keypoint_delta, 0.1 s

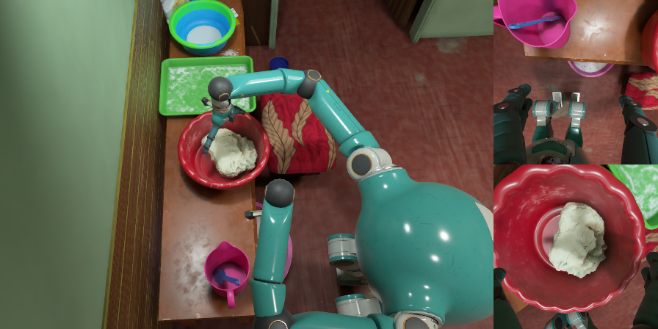R -78 1212 770, 1 100 0, 58 0 82, 126, tips 0 -101 126, 12 99 131, -12 98 131. L 77 1141 403, 0 100 0, -5 0 100, 126, tips 0 75 145, 12 -74 147, -12 -74 147. Camera 1382, 0 88 47, 100 0 0

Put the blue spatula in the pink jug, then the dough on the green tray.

R505537495506501496495500504t500503502i500498501m500499501 L500500500
